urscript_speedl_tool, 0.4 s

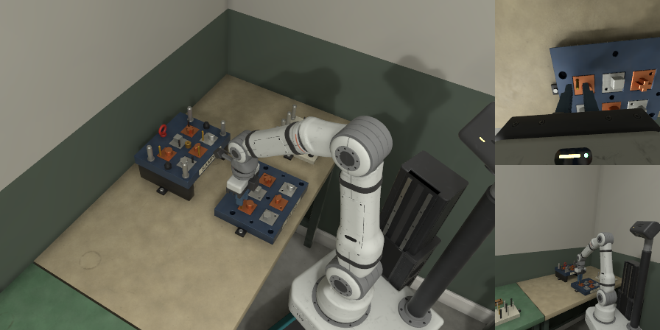R 25 1058 825, 0 100 1, 50 0 87, 18. Base. Camera 1142, 3 74 67, 100 -4 0

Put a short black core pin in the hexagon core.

speedl(in_tool([0.002, 0.055, -0.038, 0.00, 0.00, 0.00]), a=5)
rq_move(214)
set_base([0.000, 0.000, 0.000])
